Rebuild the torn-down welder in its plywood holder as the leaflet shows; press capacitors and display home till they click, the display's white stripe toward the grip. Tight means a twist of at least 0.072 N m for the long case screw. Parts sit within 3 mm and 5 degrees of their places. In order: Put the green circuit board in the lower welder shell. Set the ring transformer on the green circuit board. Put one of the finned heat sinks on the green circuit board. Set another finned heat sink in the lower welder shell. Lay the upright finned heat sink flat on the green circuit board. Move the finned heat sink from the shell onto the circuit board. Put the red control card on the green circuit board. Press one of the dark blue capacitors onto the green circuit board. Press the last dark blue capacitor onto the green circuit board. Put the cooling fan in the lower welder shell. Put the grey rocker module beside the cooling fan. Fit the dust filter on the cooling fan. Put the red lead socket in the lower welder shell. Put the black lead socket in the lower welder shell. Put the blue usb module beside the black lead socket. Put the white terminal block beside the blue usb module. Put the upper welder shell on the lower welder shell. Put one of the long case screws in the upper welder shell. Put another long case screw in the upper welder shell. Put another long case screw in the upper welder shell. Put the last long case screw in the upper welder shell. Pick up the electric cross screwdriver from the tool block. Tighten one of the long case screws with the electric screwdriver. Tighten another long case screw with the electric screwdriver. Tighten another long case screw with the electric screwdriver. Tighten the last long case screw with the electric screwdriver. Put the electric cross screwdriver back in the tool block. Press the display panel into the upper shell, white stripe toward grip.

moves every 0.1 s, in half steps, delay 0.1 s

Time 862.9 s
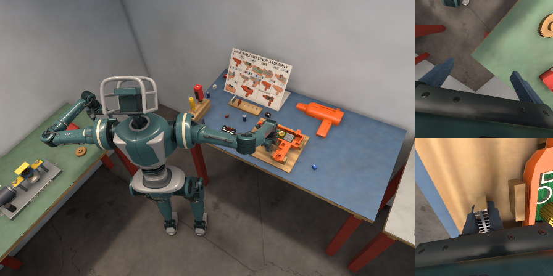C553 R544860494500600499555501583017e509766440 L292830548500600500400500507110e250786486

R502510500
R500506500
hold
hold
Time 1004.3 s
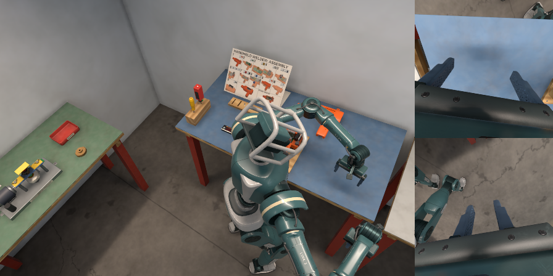C553 R612829337499600501571501429038e557778287 L633836424500600500430500571110e590771489

B516481490
B511487493
hold
hold
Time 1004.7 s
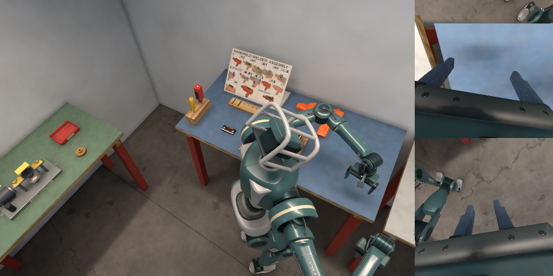C553 R618829328499600501569501428038e562778279 L641837415500600500432500573110e602771480

hold
hold
hold
hold
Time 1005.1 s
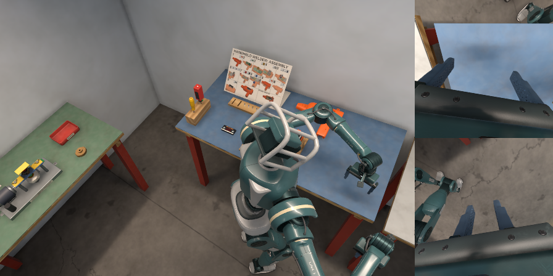C553 R618829329499600501569501428038e562777278 L641837416500600500432500573110e602771480

hold
L500500512500496500500
L500502529500490500500
L499504555500480500500
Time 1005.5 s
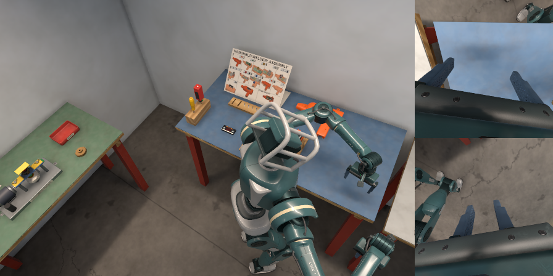C553 R618829329499600501569501428038e562778278 L641837417500600500430500572110e602771480

L497504577500472500500
L498504591500466500500
L498506600500464500500
L498506602500464500500
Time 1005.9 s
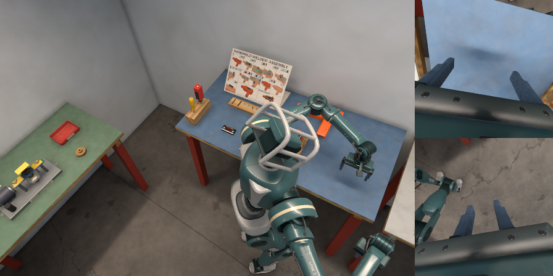C553 R618829329500600501569501428038e562777278 L641837431500600500418500558110e598771493

L498506602500464500500
L498506602500462502500
L498506602500462502500
L497506597502464500500e458496555
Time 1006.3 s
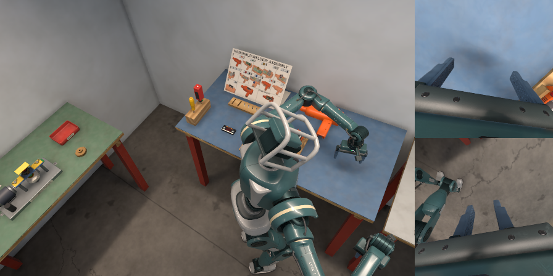C553 R618829329500600501569501428038e562777278 L640839456500600499405500530110e590771509

L498506600502464500500e459496549
L498506602500462500500e455500550
L498506602500462500500
L498506602500464500500
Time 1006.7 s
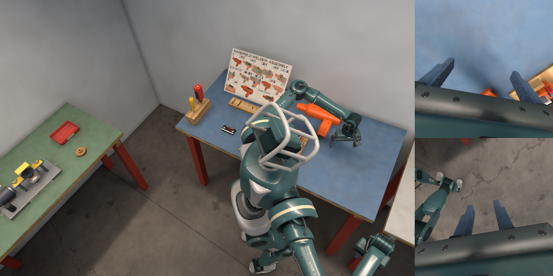C553 R618829329500600501569501428038e562778278 L640840475500600500400500506110e581771521

L498506600500464500500
L498508600502464500500
L500506602502462500500
L500506602500462500500
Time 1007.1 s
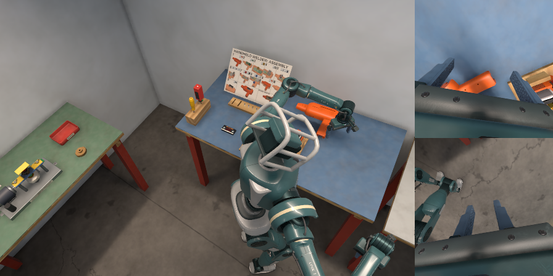C553 R618829329500600501569501428038e562777278 L639842500500600500403500475110e572773529

L498506600500464500500
L498506602500464500500e479500514
L498506602500464500500
L500504600500464500500
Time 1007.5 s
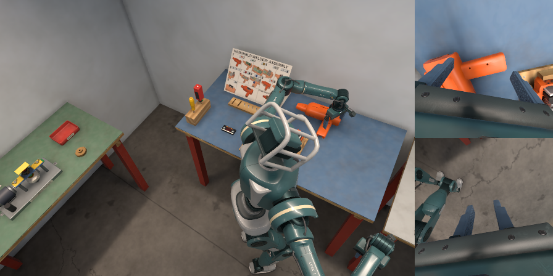C553 R618829329499600501569501428038e562778278 L639843522500600500414500450110e566774533

L498506602502462500500
L498506600502462500500
L499510598500464500500
L501514588500468500500
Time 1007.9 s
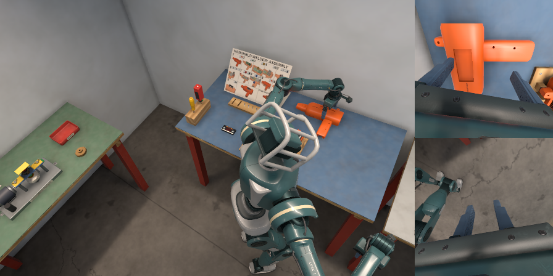C553 R618829329500600501569501428038e562778278 L638844543499600500431499428110e565776534

L500518571502472500500
L501522543502480498500
L501526516502488498500
hold
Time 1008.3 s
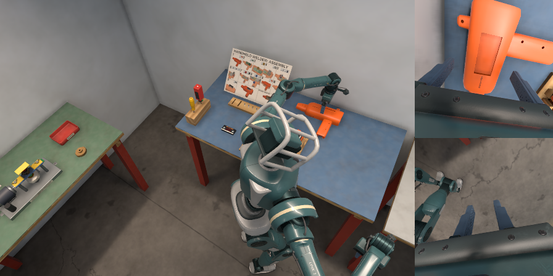C553 R618829329500600501569501428038e562778278 L638848556500600500445500416110e568779532

L500506500500498500500
hold
hold
hold
L499514496
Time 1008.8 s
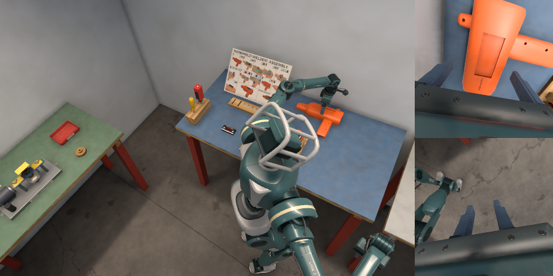C553 R618829329500600501569501428038e562778278 L638850556500600500447500415110e568781532

L496528491500502500500
L497544495
L498552500
L500548500
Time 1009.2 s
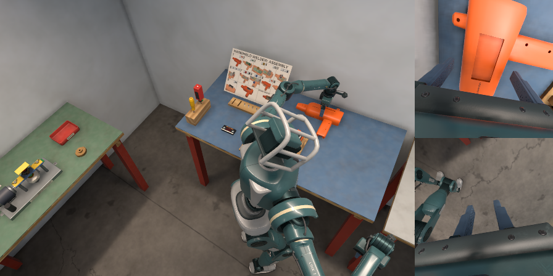C553 R618829329499600501569501428038e562778278 L638854555500600500446500416110e568783532

L500538498
L500526498
L500518500
L500510500
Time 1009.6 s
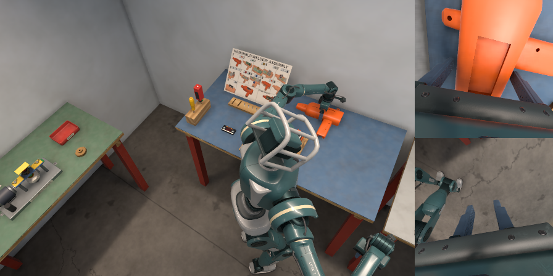C553 R618829329500600501569501428038e562778278 L638863555500600500446500416110e570787531

L500504500
hold
L500500500502500500460
L500500500502500500460
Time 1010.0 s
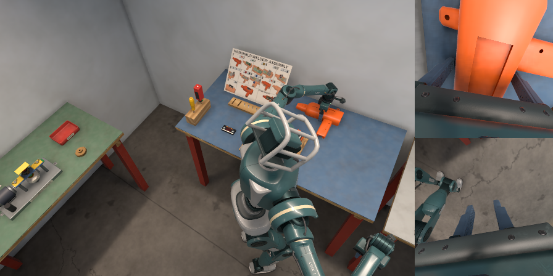C553 R618829329500600501569501428038e562778278 L637865555500600500446500416110e570788530

L500500500500500500460
L500500500500500500460
L500500500500500500490
L500500500498500500490
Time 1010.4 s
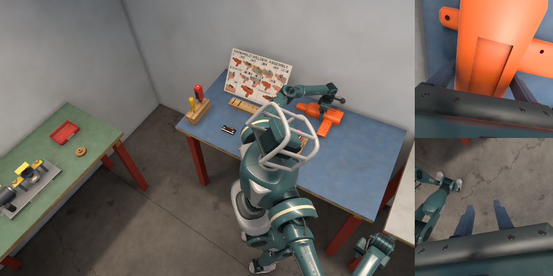C553 R618829329499600501569501428038e562778278 L637865555500600501446501416095e570788530

L500500500500500500490
hold
hold
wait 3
L500486500
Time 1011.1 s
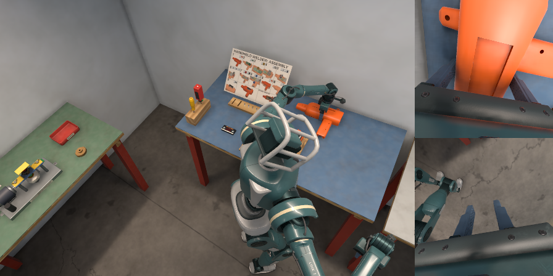C553 R618829329499600501569501428038e562778278 L637865555500600501446501416095e570788530

L500468500
L500440500
L496418497
L484408487e467448520
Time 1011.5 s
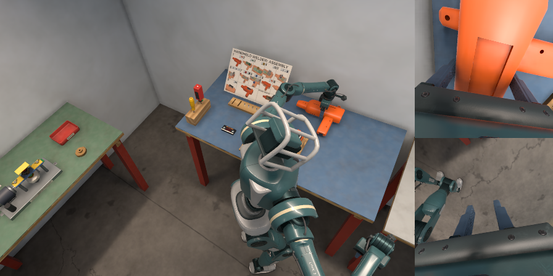C553 R618829329499600501569501428038e562778278 L637857555500600501446501416095e568784532

L467412473
L446436454498502502500
L428462441
L420480431
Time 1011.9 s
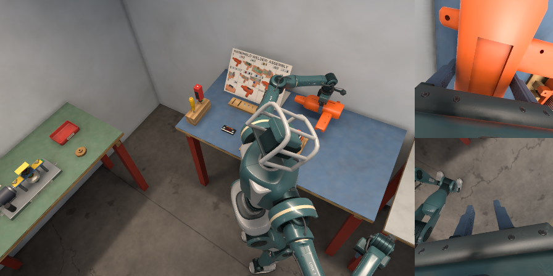C553 R618829329499600501569501428038e562777278 L629840548500600501445501416095e557775538

L418490430
L418496430
L417498428
L417496428
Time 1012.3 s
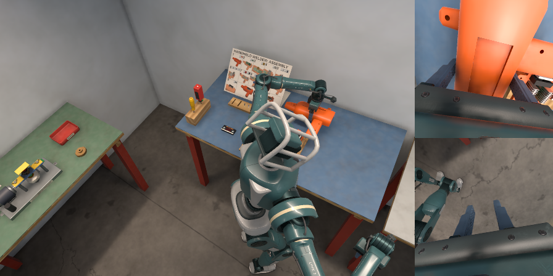C553 R618829329499600501569501428038e562777278 L612838533500600501445501416095e540775543

L417496428
L417496428
L418496430500502500500
L417496428
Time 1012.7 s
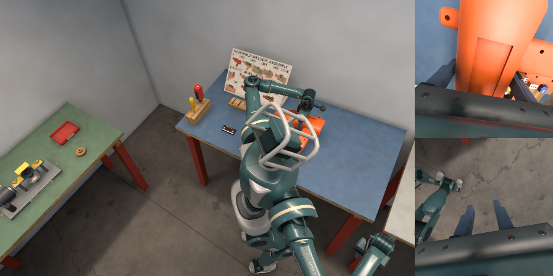C553 R618829329499600501569501428038e562777278 L594837518500600501445501416095e526778545

L420498431
L429506439
L441512449
L464520468
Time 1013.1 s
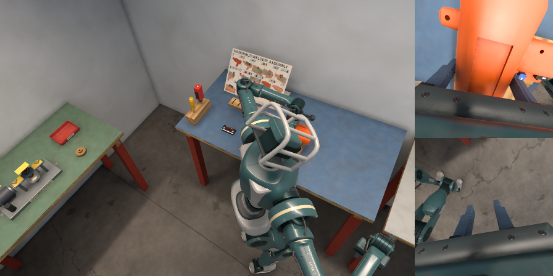C553 R618829329499600501569501428038e562777278 L580837506501600501445501417095e515780544

L486524487498500502500
L496516497
hold
hold
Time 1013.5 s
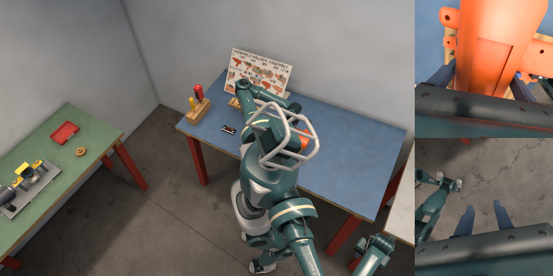C553 R618829329499600501569501428038e562777278 L575841502500600500445500417095e513781544

hold
hold
L488502520
L476506538e444520486
L473506543e440526482
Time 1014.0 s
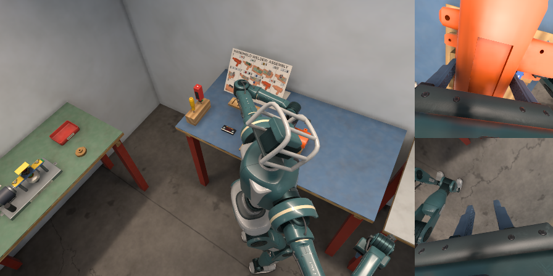C553 R618829329499600501569501428038e562777278 L573842504500600500445500417095e511782543

L478504536500502500500
L484502527
L488504520
L494504511
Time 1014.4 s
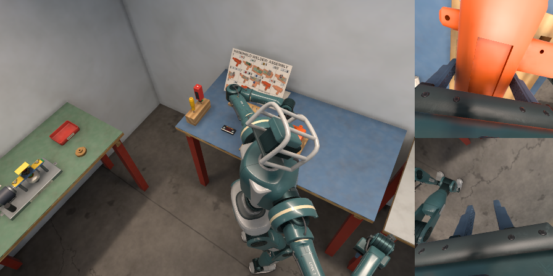C553 R618829329499600501569501428038e562778278 L569843512500600500444500417095e500786540

L499508504
L500510500
L500510500
L500512500
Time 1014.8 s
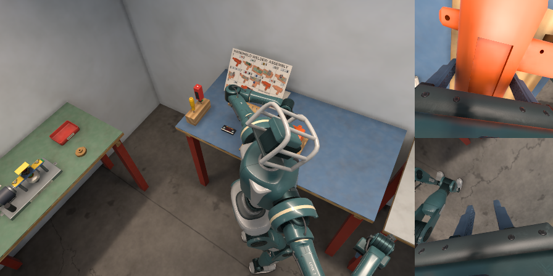C553 R618829329499600501569501428038e562778278 L569844513500600500444500417095e498786539

L500516500
L500516498
L500516500
L500516500
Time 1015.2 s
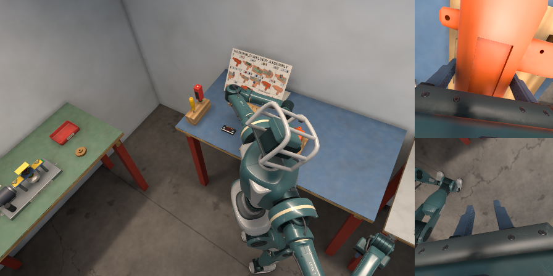C553 R618829329499600501569501428038e562778278 L568848513500600500444500417095e499786540

L500512500
L500506500
hold
hold
L500502500500500500515
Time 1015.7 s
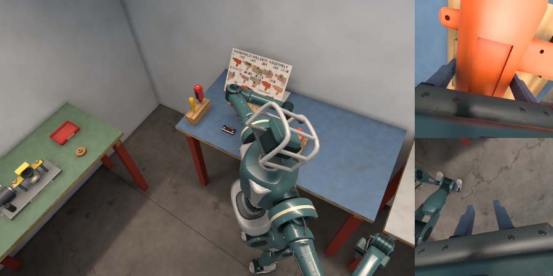C553 R618829329500600501569501428038e562778278 L568850513500600501444500417095e499785540

hold
hold
hold
L500494500
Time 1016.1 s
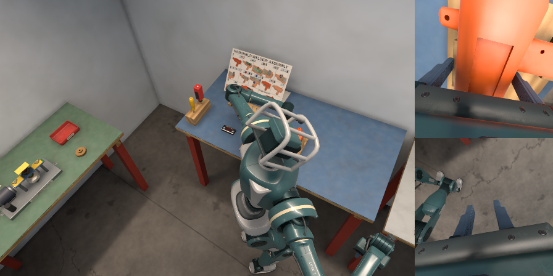C553 R618829329499600501569501428038e562778278 L568850513499600501444500417110e499785540

L500484500
L500466500
L500442500
L500428500
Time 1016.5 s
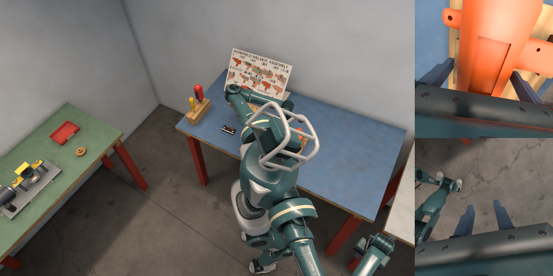C553 R618829329499600501569501428038e562778278 L568847513500600501444500417110e499785540

L500424500
L500434500500500500460
L500456500500500500460
L500476500500500500460e506506501
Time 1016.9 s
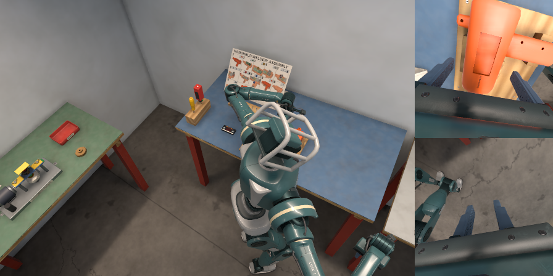C553 R618829329499600501569501428038e562778278 L569831513500600501444501417106e499786540

L500490500500500500460
L500498500500498500460
L500502500500498502460
L500502500500500500462
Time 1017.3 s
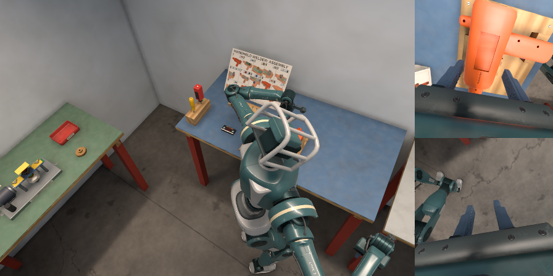C553 R618829329500600501569501428038e562777278 L569828513500600501444501417070e500786540

L500500500
hold
hold
hold
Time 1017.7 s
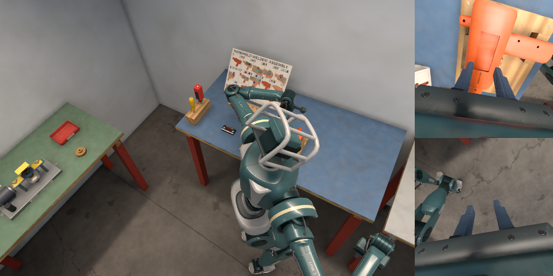C553 R618829329500600501569501428038e562777278 L569828513500600501444501417034e499786540

hold
B496500504
B484499517
B469498534
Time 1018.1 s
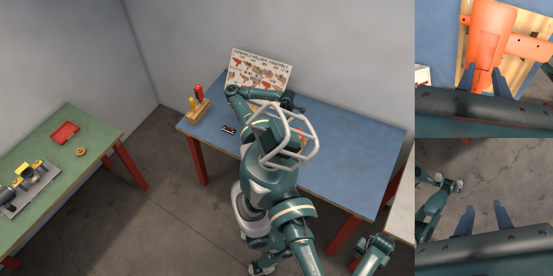C553 R618829329499600501569501428038e562777278 L568828513500600501445501417032e499786540

B456497548
L494500499500500500500 B447496556
L498500499 B446495557
B452496552
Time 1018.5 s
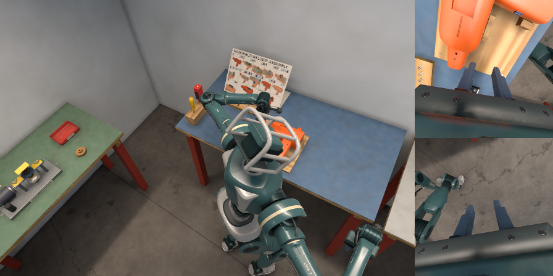C553 R609829338499600501579501439038e562777279 L532828512500600500458500409032e465786530

B463497542
B477498526
hold
hold
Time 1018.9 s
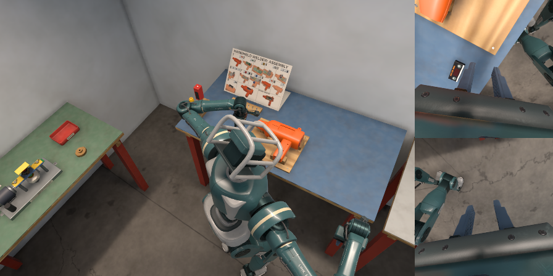C553 R602829343500600501585501448038e562777280 L507828508500600501468501405032e434786517

hold
hold
hold
hold
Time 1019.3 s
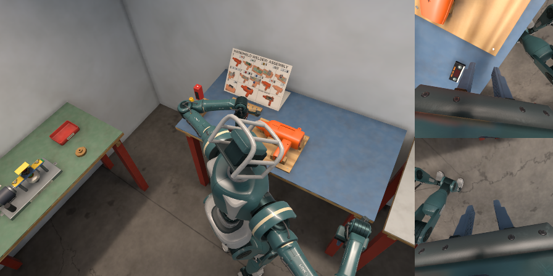C553 R603829343499600501585501448038e562777280 L509828508500600501467500405032e435786517

hold
L501502512
L502506528500498500500
L505512554500494500500
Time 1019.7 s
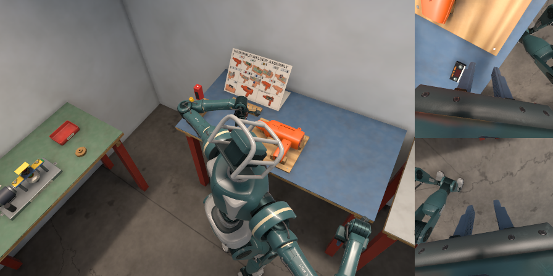C553 R603829343499600501585501448038e562777280 L509828509500600501467500405032e435786517

L507518577500492500500
L508520591500490500500
L509522598500490500500
L509522603500490500500
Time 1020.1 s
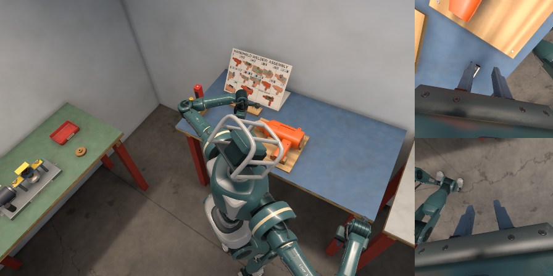C553 R603829343499600501585501448038e562777280 L510832526500600500474500404032e435785517

L509522603500490500500
L509522603502490501500
L511524604503490499500
L511524604501490498500
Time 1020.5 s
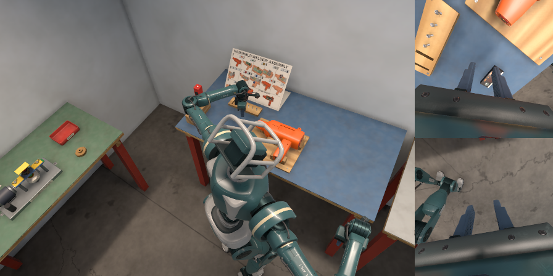C553 R603829343499600501585501448038e562777280 L512837549499600500481499402032e441783521

L510522601500490500500
L509522603502490501500
L510526601503490499500
Re499500502 L510528592503492499500e568486520
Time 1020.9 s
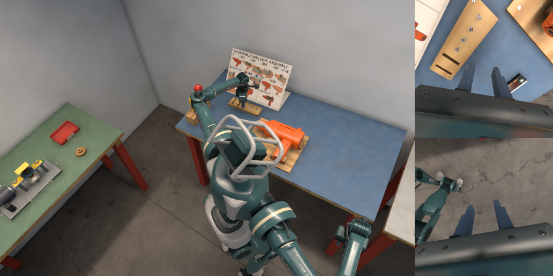C553 R603829343499600501585501448038e562777280 L514843571499600499488499401032e452780526

L507530575502492501500
L506528547503494499500
L503530517
L501516503
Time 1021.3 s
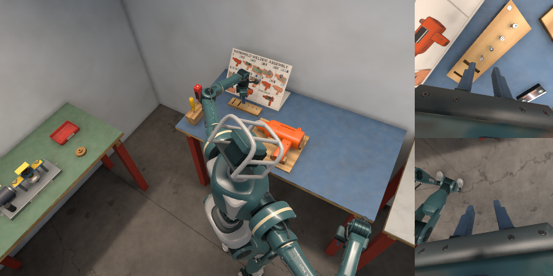C553 R603829343499600501585501448038e562777280 L515849584499600500493500400032e465778529

L502506501500498500500
hold
L500500500500500500500
hold
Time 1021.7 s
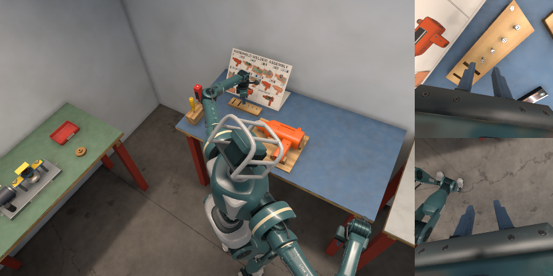C553 R603829343499600501585501448038e562777280 L515851584499600500494500400032e466779530

hold
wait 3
L503500499
hold
hold
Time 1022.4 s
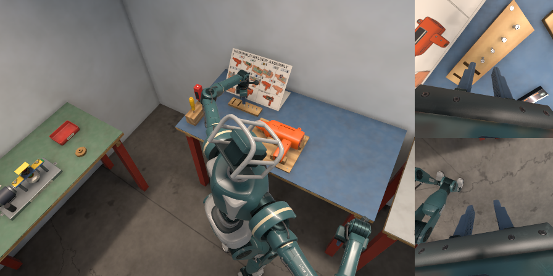C553 R603829343499600501585501448038e562777280 L515850584499600500494500400032e466779530

hold
L501512503
L504522504
L506522505
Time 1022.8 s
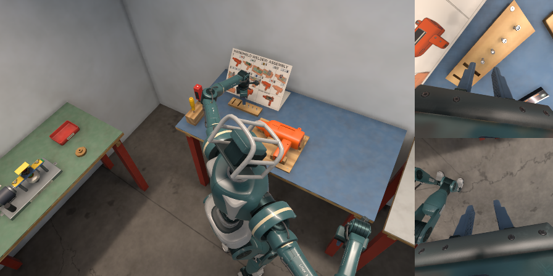C553 R603829343499600501585501448038e562777280 L516852584499600500494500400032e466779530

L504514504
L501512503
L502514501
L500516500
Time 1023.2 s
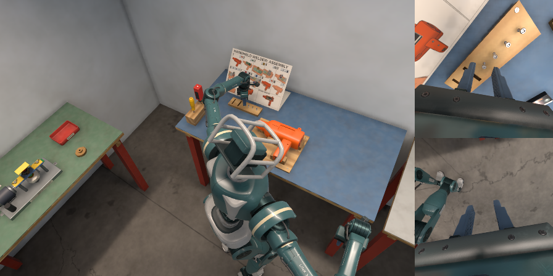C553 R603829343499600501585501448038e562777280 L516855585499600500494500400032e469780530

L500516500
L500510500
hold
hold
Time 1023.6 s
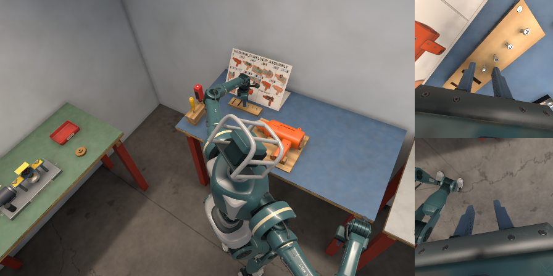C553 R603829343499600501585501448038e562777280 L516858585499600500494500400032e470781530

L500500500500500500467
hold
hold
hold
hold
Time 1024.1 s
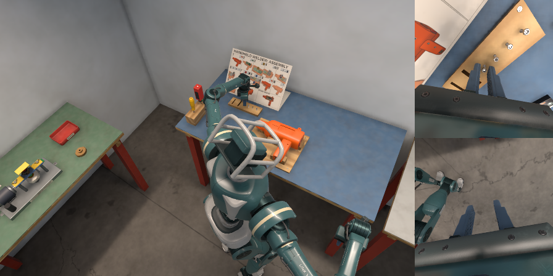C553 R603829343499600501585501448038e562777280 L516858585499600500494500400015e470781530

hold
hold
hold
L500488500
L500472500
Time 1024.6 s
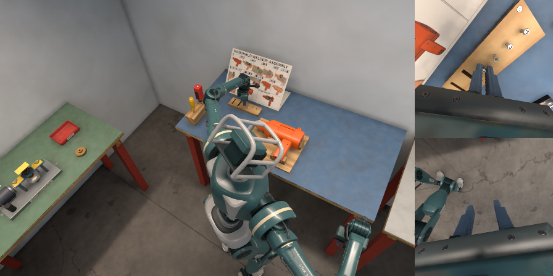C553 R603829343499600501585501448038e562777280 L516858585499600500494500400008e470781530

L502448496500504500500
L506432487500508500500
L518430464500514500500
L530442439500518500500
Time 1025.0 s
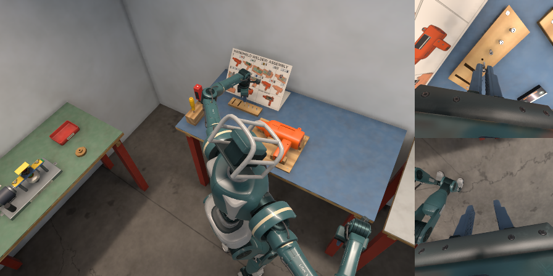C553 R603829343499600501585501448038e562777280 L518846583500600501490501401008e466779530

L539456421499522502500
L543468414497522501500
L544474410498522499500
L544476410498522499500
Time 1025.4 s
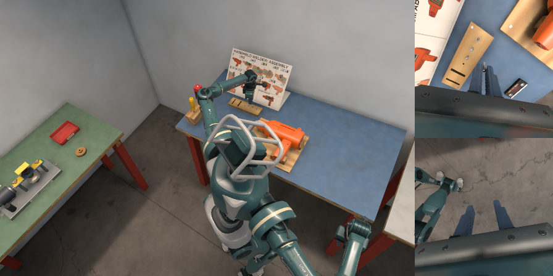C553 R603829343499600501585501448038e562777280 L526837566500600500474500403008e461777529

L544478410497522501500e507488499
L546478407497522501500e514486503
L544478410500522500500e519486503
L544480410500522500500
